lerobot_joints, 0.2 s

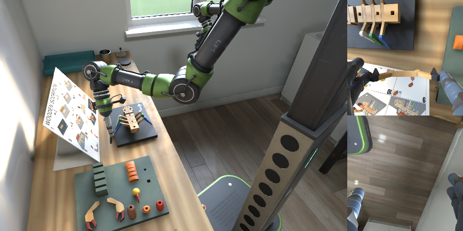R joints 4 50 25 -3 -116 -4, 646 -265 208, 0 0 -100, 100 0 0, 126, tips 0 -75 146, 12 74 147, -12 74 147. L joints 34 17 77 -25 -112 -63, 455 497 168, 14 -11 -98, -91 37 -17, 109, tips 0 61 148, 12 -71 147, -12 -59 148. Torso joints 822. Base. Camera -266 764 851, 57 -49 -66, -63 -77 3
{"right_j1.pos": 4.1, "right_j2.pos": 50.5, "right_j3.pos": 25.1, "right_j4.pos": -2.9, "right_j5.pos": -115.5, "right_j6.pos": -4.4, "right_grip.pos": 100, "right_thumb_x.pos": 0.0, "right_thumb_y.pos": -74.8, "right_thumb_z.pos": 145.6, "right_index_x.pos": 11.5, "right_index_y.pos": 73.6, "right_index_z.pos": 146.7, "right_middle_x.pos": -11.5, "right_middle_y.pos": 73.6, "right_middle_z.pos": 146.7, "left_j1.pos": 34.1, "left_j2.pos": 16.8, "left_j3.pos": 77.3, "left_j4.pos": -25.1, "left_j5.pos": -111.6, "left_j6.pos": -63.3, "left_grip.pos": 87, "left_thumb_x.pos": 0.0, "left_thumb_y.pos": 61.4, "left_thumb_z.pos": 148.0, "left_index_x.pos": 11.5, "left_index_y.pos": -70.9, "left_index_z.pos": 146.8, "left_middle_x.pos": -11.5, "left_middle_y.pos": -58.8, "left_middle_z.pos": 147.8, "t1.pos": 821.5, "forward.pos": 0.0, "left.pos": 0.0, "turn_left.pos": 0.0}

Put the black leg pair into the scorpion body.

{"right_j1.pos": 4.1, "right_j2.pos": 50.4, "right_j3.pos": 25.4, "right_j4.pos": -2.9, "right_j5.pos": -115.6, "right_j6.pos": -4.4, "right_grip.pos": 100, "right_thumb_x.pos": 0.0, "right_thumb_y.pos": -74.8, "right_thumb_z.pos": 145.6, "right_index_x.pos": 11.5, "right_index_y.pos": 73.6, "right_index_z.pos": 146.8, "right_middle_x.pos": -11.5, "right_middle_y.pos": 73.6, "right_middle_z.pos": 146.8, "left_j1.pos": 31.8, "left_j2.pos": 18.5, "left_j3.pos": 75.8, "left_j4.pos": -6.4, "left_j5.pos": -111.8, "left_j6.pos": -32.6, "left_grip.pos": 74, "left_thumb_x.pos": 0.0, "left_thumb_y.pos": 56.6, "left_thumb_z.pos": 149.0, "left_index_x.pos": 11.5, "left_index_y.pos": -70.5, "left_index_z.pos": 146.8, "left_middle_x.pos": -11.5, "left_middle_y.pos": -50.8, "left_middle_z.pos": 149.1, "t1.pos": 821.5, "forward.pos": 0.0, "left.pos": 0.0, "turn_left.pos": 0.0}
